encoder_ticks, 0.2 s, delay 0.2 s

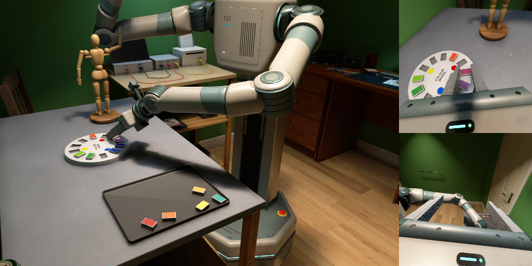R joints 69 49 -11 137 -72 67 25, 410 -117 530, 28 93 -22, 95 -31 -10, 128. L joints 71 17 -92 90 -99 32 -12, 624 -173 35, 13 -76 -63, -99 -17 0, 31. Torso joints 696. Base. Camera 1177 674 495, -70 -58 -42, -64 77 1
2833,2604,1924,3610,1226,2807,2327,128,2861,2246,997,3072,923,2410,1915,31,696,0,0,2048

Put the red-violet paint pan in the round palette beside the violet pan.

2833,2604,1924,3610,1226,2807,2327,128,2869,2248,1000,3080,923,2417,1924,44,696,0,0,2048
